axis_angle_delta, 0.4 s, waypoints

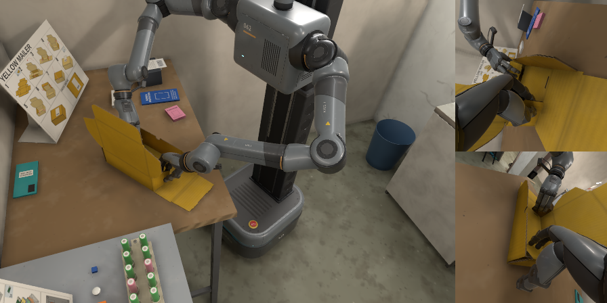R 537 -235 850, 24 -7 -97, 22 98 -2, 76, tips 17 2 124, 28 92 125, 6 97 125, -13 40 66. L 544 10 832, 48 -16 -86, 15 98 -10, 0, tips 16 -42 121, 24 -56 125, 6 -54 124, -13 -52 120. Base. Camera 908 673 1743, -48 -49 -72, -75 66 5

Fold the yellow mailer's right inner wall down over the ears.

right position: 1.1 0.1 -0.1; rotation: 0.11 0.01 0.99 16.4; gripper: 6.7; thumb: 0.0 0.4 0.1; index: 0.0 -0.4 0.0; middle: 0.0 -0.4 0.0; ring: 0.0 0.1 -0.3
left position: 0.1 0.2 -0.7; rotation: 0.55 0.73 0.41 0.9; thumb: 0.5 -2.4 -1.1; index: -0.1 2.0 -0.9; middle: 0.0 0.7 -0.3; ring: 0.0 0.2 -0.1
base: 0.0 0.0 0.0
